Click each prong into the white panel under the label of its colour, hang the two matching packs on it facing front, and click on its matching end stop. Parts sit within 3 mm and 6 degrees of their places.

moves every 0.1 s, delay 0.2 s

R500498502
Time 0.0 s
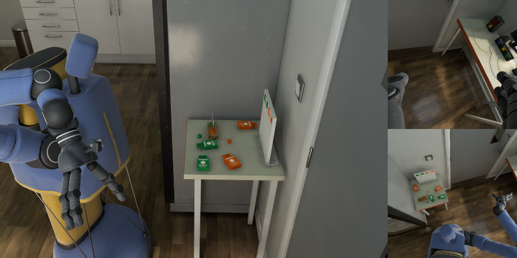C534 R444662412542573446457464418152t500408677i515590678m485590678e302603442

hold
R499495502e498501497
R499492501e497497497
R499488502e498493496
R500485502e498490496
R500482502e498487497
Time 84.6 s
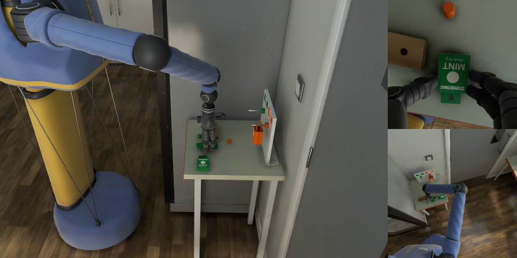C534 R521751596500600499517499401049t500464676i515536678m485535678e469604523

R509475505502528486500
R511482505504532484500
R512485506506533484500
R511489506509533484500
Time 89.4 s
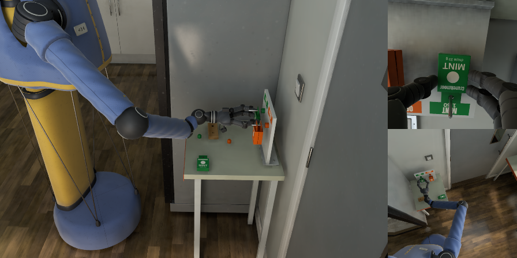C534 R577722607600499498502501600049t500464676i515536678m485535678e447671521

R499501501t500506499i500495499m500495499
Rt500502500i500498500m500498500e502497500
Rt500499500i500501500m500501500
Rt500498500i500502500m500502500
Rt500497500i500504500m500504500
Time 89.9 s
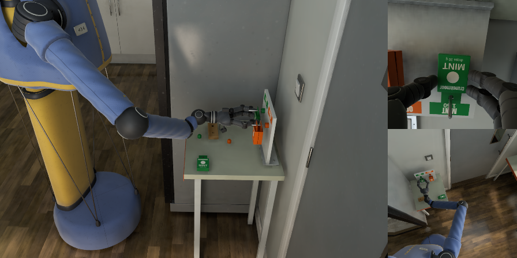C534 R577722607600499499501501600050t500463677i515536678m485535678e448670521

Rt500496500i500504500m500504500
Rt500494500i500506500m500506500
hold
Ri500503500
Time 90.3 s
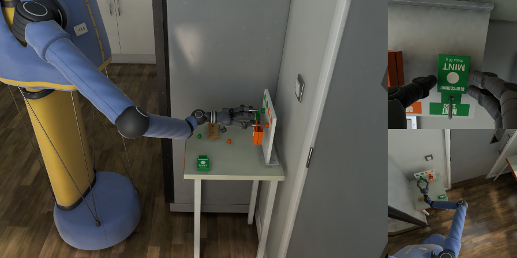C534 R577722607600499499501501600056t500460677i515539678m485539678e448670521

hold
Rt500499500
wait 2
R481498502500500503500t500498500i500502500m500502500
R461498502500500506500
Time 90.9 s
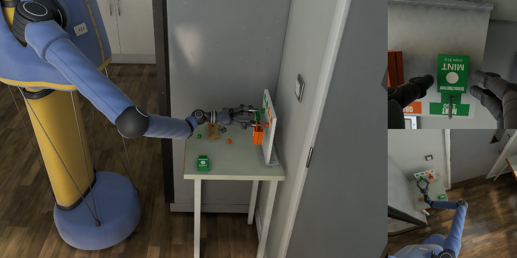C534 R577722607600499499501501600066t500455677i515543678m485543678e448670521

R449498499498500508500t500498500i500502500m500502500e484494475
R448499496494499509500e485488473
R450501488486498513500e484476465
R453505480478496517500e483465459
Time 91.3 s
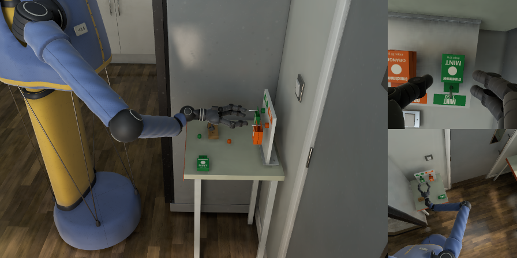C534 R560723606600508499501503600069t500454677i515545678m485545678e443669514

R460505475474494518500e482456456
R465506473473492519500e480453457
R472505475475491517500
R477504478478491515500
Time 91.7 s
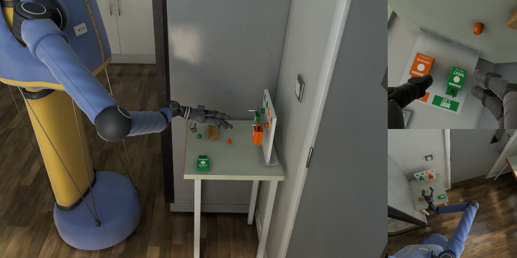C534 R542726598595531499490533594070t500453677i515545678m485545678e437656498

R480504479480491514500
R481505479482490514500
R482504479483489514500
R482505480483489514500e487476484
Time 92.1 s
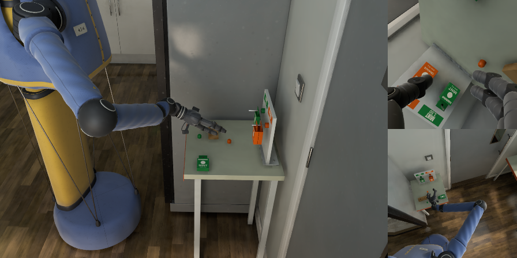C534 R533728588587549497470557577070t500453677i515545678m485545678e429641485

R482505478481487515500e497469489
R480505476480485517500e500468492
R478506472479483518500e501468494
R477507469479480519500e502465495
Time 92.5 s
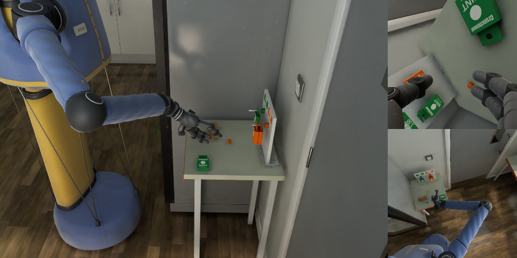C534 R525732579577564498446566552070t500453677i515545678m485545678e424632478

R476508469480478520500
R478506471482479520500
R483504478486483516500
R492501489493491509500
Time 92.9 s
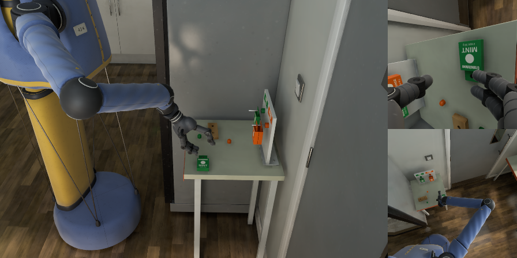C534 R515736566559581497420559513070t500453677i515545678m485545678e423618476

hold
hold
hold
R503501501500501509500
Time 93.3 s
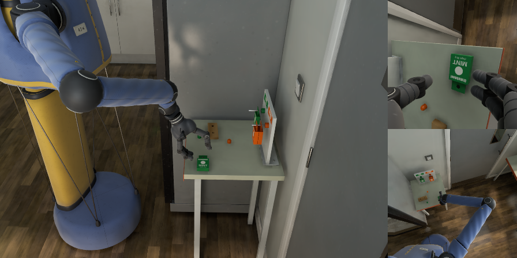C534 R511737562551586496414551499070t500453677i515545678m485545678e424612476

R507504500501501517500
R510506500501501522500
R510507499501500524500e536489528
R511508499501500526500
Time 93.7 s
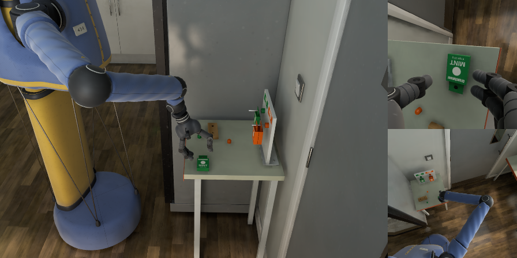C534 R513739562536593497407536500070t500453677i515545678m485545678e430610480

R510511499501501525500
R507518500501501516500
R502524501500501507500
R498521500
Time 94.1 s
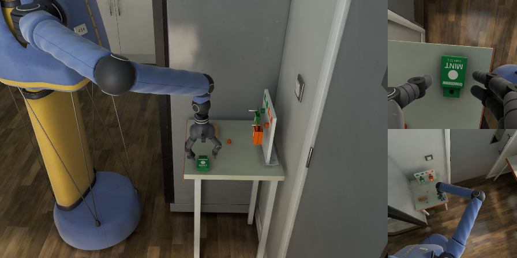C534 R517744561503600499400503500070t500453677i515545678m485545678e445608493

R499512501
R499506501
R500501502
hold
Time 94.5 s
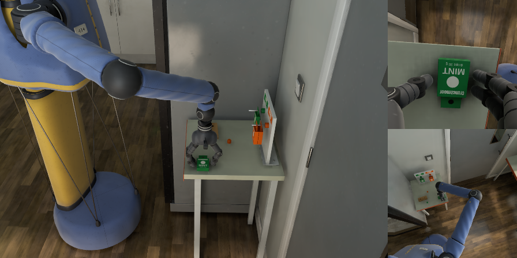C534 R517752561499600499400499501070t500453677i515545678m485545678e449613496

hold
R500498501
R500496501t500504500i500496500m500496500
Rt500505500i500495500m500495500
R499497501t500505500i500495500m500495500
